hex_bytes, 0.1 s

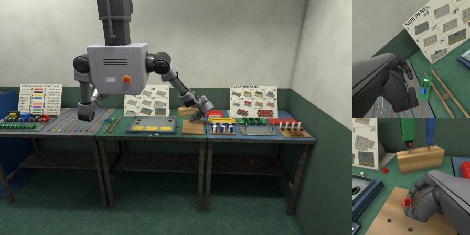R 118 791 1746, -61 79 -8, 2 12 99, 7, tips 13 30 124, 22 61 125, 5 44 70, -11 40 62, -27 37 56. L -589 592 1728, 0 100 0, -6 0 -100, 9, tips 15 -30 108, 22 -63 110, 5 -44 74, -11 -40 66, -27 -38 59. Base. Camera 1599, 0 40 92, 100 1 0

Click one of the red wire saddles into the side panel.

800800800800800800FFF8008008008008008008008008008008007EA800800800800800800800800800E8B800800800800800800800800800800800800800800800800800800
